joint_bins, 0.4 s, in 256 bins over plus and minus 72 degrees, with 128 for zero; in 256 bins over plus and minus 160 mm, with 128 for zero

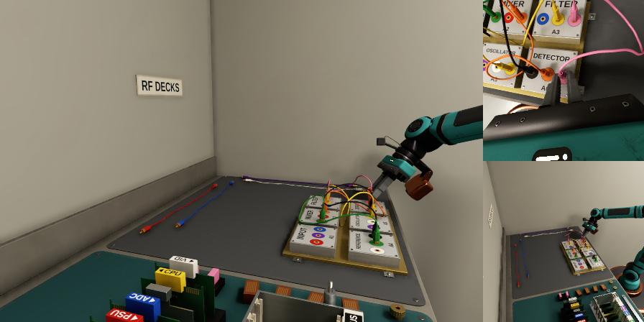R joints 47 -17 125 40 64 96, 466 -244 63, 57 24 -78, 36 -93 -1, 12. Base. Camera 520 740 342, 35 -92 -19, -93 -35 -1

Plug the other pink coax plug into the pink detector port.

127 129 130 129 125 126 1 128 128 128
